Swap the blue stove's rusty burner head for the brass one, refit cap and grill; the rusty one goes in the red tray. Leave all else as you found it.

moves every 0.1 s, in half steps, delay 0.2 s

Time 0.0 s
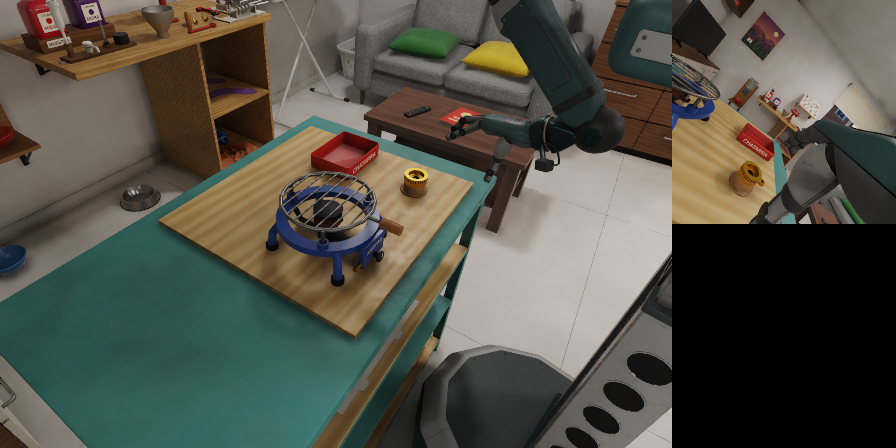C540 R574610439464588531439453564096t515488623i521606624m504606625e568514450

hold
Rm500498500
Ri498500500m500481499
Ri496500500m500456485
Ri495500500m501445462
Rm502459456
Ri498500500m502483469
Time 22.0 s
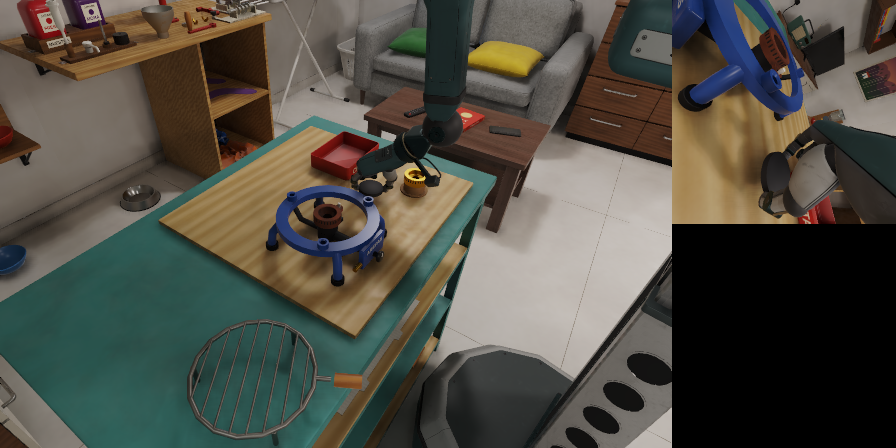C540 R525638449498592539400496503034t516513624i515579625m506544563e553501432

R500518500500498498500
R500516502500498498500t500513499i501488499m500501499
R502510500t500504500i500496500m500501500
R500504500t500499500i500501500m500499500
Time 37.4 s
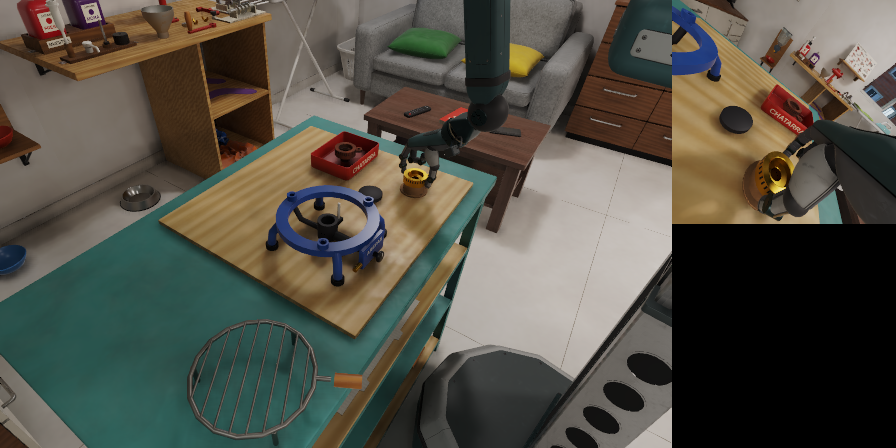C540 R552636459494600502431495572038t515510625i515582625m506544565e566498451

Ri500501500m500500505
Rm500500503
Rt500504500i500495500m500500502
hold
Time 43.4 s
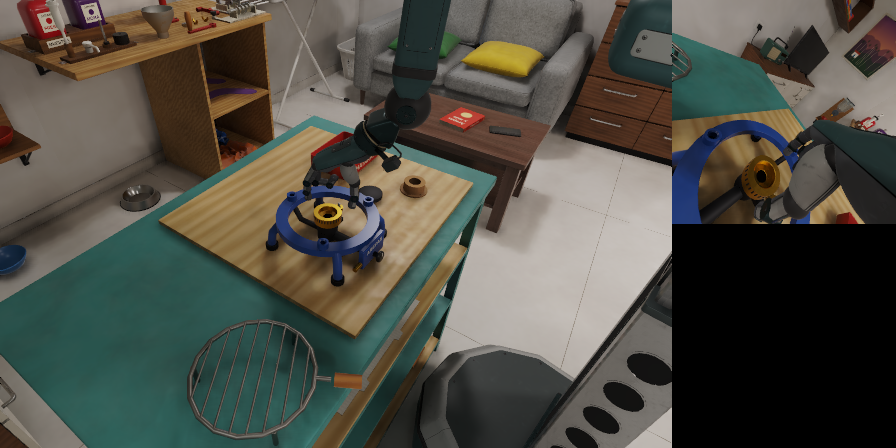C540 R502618416494600504402493519049t515503624i515590625m506544574e546480411

R557514587527492498500
R559526585525494495500
R559536583525494493500
R553546572523494493500
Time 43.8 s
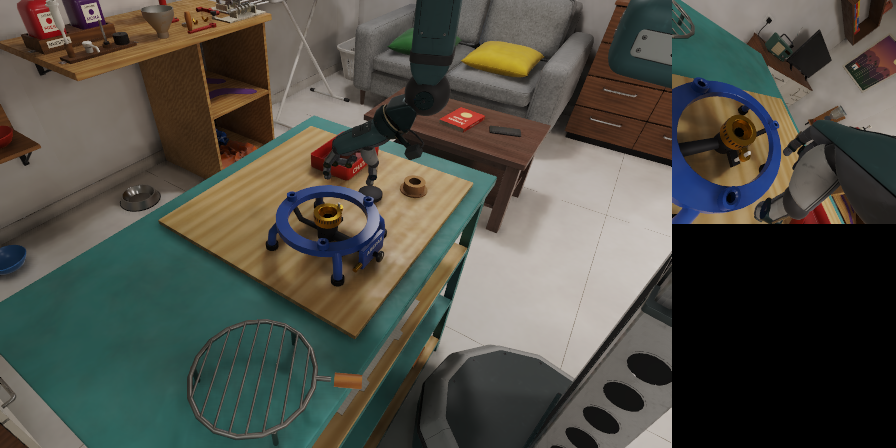C540 R513619434495597522401493511049t515503624i515590625m506544574e549482423

R544550559519494495500
R529546536515496496500
R514538516508496497500
R503528506
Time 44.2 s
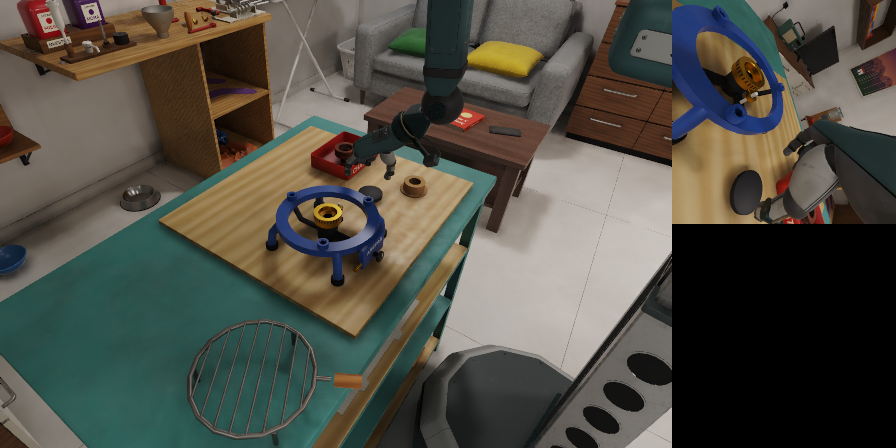C540 R524629448498593536400496505049t515503624i515590625m506544574e552492432

R500520502
R502512500
hold
hold
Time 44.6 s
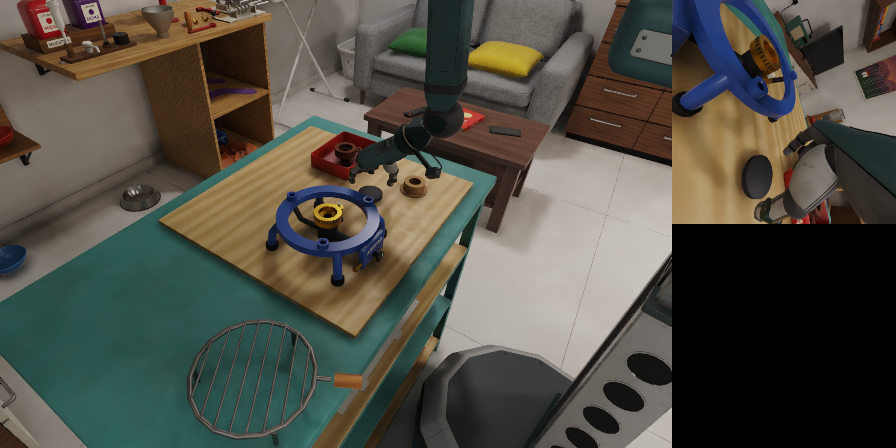C540 R525634449499592538400497504049t515503624i515590625m506544574e553497433

hold
R500510500
R500522500
R500530498
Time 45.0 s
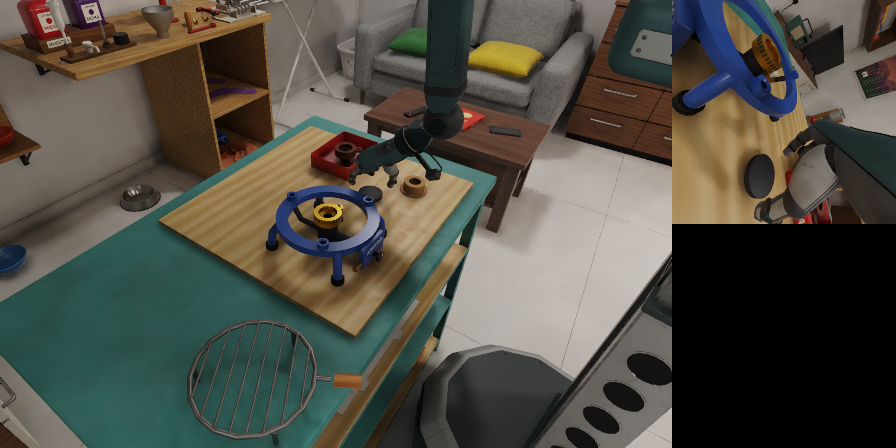C540 R525635449498592538400497504049t515503624i515590625m506544574e553498433

R498530498t500506500i500494500
R500522498t500512500i500488500
R500514500t500512500i500488500
Rt500511500i500490500
